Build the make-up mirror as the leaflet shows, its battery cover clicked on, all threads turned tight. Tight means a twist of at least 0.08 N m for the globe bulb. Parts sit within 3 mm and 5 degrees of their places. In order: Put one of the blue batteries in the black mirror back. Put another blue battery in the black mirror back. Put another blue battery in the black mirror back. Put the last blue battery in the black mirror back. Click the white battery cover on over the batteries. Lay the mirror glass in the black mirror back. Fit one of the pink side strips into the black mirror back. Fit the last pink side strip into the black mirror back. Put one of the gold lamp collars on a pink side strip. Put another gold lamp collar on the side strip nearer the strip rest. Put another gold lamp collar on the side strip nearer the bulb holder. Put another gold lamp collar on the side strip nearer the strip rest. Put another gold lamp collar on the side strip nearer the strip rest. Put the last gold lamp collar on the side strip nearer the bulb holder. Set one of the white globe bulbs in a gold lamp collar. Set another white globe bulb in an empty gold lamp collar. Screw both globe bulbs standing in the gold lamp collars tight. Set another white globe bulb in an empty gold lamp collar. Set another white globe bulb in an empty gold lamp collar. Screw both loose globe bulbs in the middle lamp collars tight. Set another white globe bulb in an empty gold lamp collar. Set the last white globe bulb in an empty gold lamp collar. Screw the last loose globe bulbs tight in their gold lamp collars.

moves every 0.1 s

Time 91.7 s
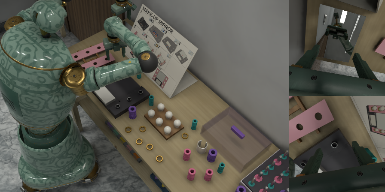C552 R463834575499600499596501528070e502779515 L469834644500600500422500437080e397784643

L501514498
L503529497
L504538496
L504535497
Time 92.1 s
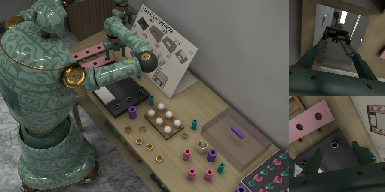C552 R463835575499600499596501528070e502779515 L470844643500600500422500437080e398790643

L502527497
L500518498
L500512499
L500509500
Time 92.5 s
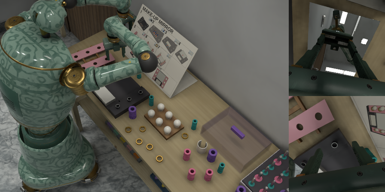C552 R463834575500600499596501528070e502779515 L471853643500600500422500437080e398795643

hold
L499505500500501501500
L496505500500504500500
L494505500500507500500
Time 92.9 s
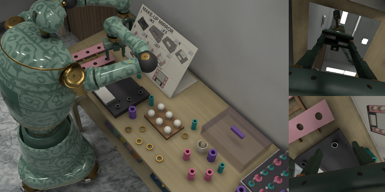C552 R463834575500600499596501528070e502779515 L471853642500600500421500438080e398796643

L491505501500509501500
L491505501500508501500
L491505501500508500500
L491505501500508500500
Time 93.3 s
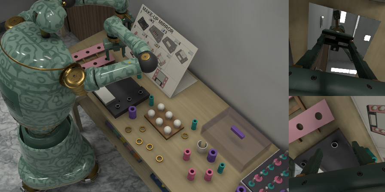C552 R463834575499600499596501528070e502779515 L468853643500600500415500448080e395796646

L491505500500509501500
L492505500500509501500
L491505500500509500500
L491505501500509500500
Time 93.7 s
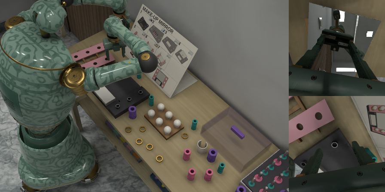C552 R463834575499600499596501528070e502779515 L465853642500600500409500459080e392797648

L491505501500508501500
L493505501500508501500
L494505500
hold
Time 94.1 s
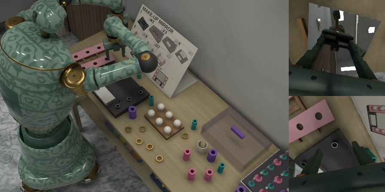C552 R463834575500600499596501528070e502779515 L463853643500600500405500468080e390797650

L498501500
L498497500
L499496500500499500500
hold
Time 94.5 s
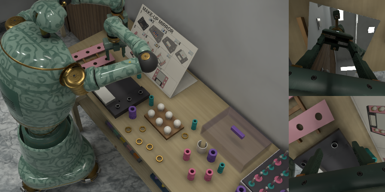C552 R463834575499600499596501528070e502779515 L463852643500600500405500467080e390797650

hold
hold
R496499519500514501500 L499482500e499486500
R491499538501528501500 L499465501500500500493
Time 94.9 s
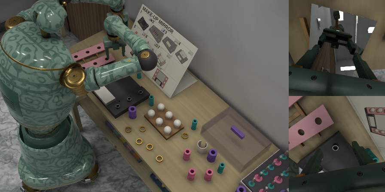C552 R462834577499600499598501521070e502778517 L463850643500600500405500467080e390795650

R488498549501535501500 L497456504
R489498548501535502500 L494461509500500500460
R490498548502536502500 L485474524500500500460
R490499548502536501500 L476489540499500501476
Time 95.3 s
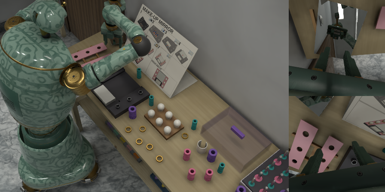C552 R458834599497600501594504465070e495773534 L459834650500600500405500468021e387786651

R489499549501536501500 L470497550
R491498548502535502504 L471499547500500500500
R498498545502535502500 L482499528
R506498542502536501506 L493499510
